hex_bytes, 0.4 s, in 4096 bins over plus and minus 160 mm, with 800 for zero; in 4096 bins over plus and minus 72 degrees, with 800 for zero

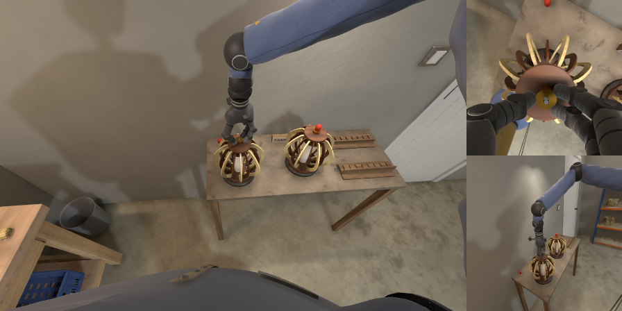R 23 600 538, 1 100 0, 90 -1 44, 22, tips 0 -23 177, 15 22 178, -15 20 177. Base. Head 8 53. Camera 864, 0 80 60, 100 0 0

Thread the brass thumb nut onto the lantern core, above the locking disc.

8148028038007EBCD7F4B800800800800800800800800800800800800800800
